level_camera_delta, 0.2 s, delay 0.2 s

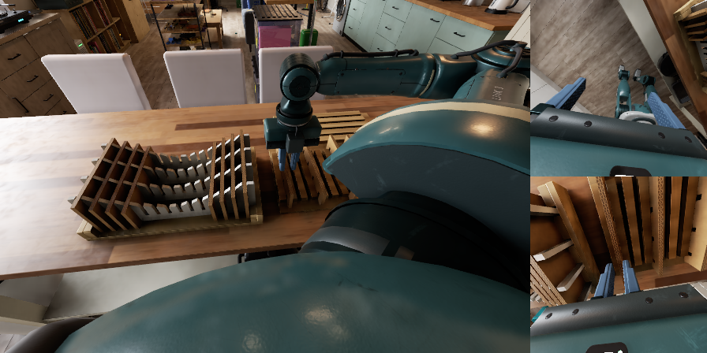R 55 363 357, 0 100 0, 99 0 11, 17. L -377 171 -50, 0 100 0, 70 0 72, 110. Base. Head -46 49. Camera 465, 0 75 66, 100 0 0

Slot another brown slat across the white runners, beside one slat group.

R499503506 L500500500 B500500500
